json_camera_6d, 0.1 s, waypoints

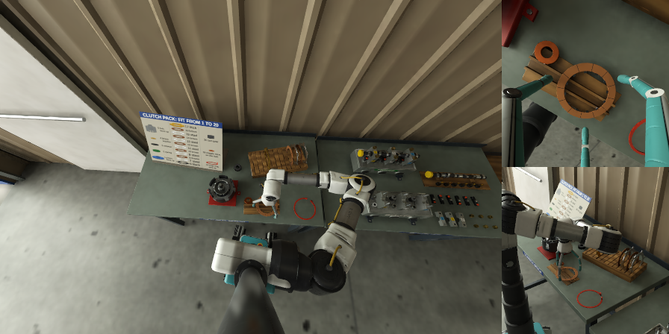R 99 230 1090, 1 42 91, 100 -3 1, 148, tips 0 -80 200, 70 40 200, -70 40 200. Base. Camera 1121, 0 -42 -91
{"arm": {"position": [0.099, 0.230, 1.090], "rotation": [-0.030, -0.906, 0.422, 1.000, -0.030, 0.007], "gripper": 0.148, "thumb": [0.000, -0.080, 0.200], "index": [0.070, 0.040, 0.200], "middle": [-0.070, 0.040, 0.200]}, "base": [0.000, 0.000, 0.000]}

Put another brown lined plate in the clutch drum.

{"arm": {"position": [0.098, 0.228, 1.093], "rotation": [0.264, -0.874, 0.408, 0.964, 0.233, -0.124], "gripper": 0.148, "thumb": [0.000, -0.081, 0.200], "index": [0.069, 0.040, 0.200], "middle": [-0.070, 0.041, 0.200]}, "base": [0.000, 0.000, 0.000]}
